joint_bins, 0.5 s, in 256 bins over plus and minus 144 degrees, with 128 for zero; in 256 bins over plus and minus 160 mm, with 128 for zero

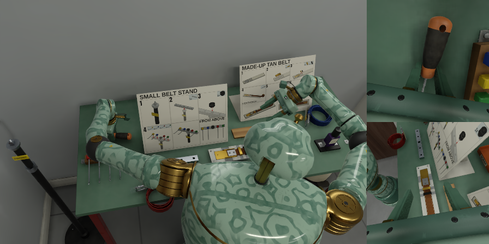R joints 91 30 -81 73 -82 95 -100, 511 -59 255, -27 65 -71, 92 39 0, 65. L joints 47 74 -58 62 -119 85 -123, 395 632 26, 0 0 -100, -99 -11 0, 26. Torso joints 378. Base. Camera -340 147 1188, 61 11 -79, 21 -98 3

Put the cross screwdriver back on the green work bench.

128 128 128 128 128 128 128 150 127 127 128 127 128 127 128 0 128 128 128 128
